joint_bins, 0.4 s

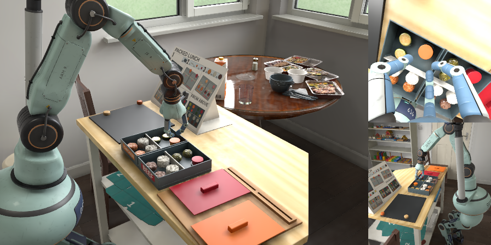R joints -16 13 117 13 34 78, 398 166 98, 7 20 -98, 30 -94 -17, 33, tips 0 -47 147, 11 7 146, -12 7 147. Torso joints 205. Base. Camera 196 -1033 752, 18 88 -45, 98 -20 0

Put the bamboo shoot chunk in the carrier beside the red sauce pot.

69 129 131 86 123 157 59 128 128 128 128 128 128 128 128 128 128 128 128 128
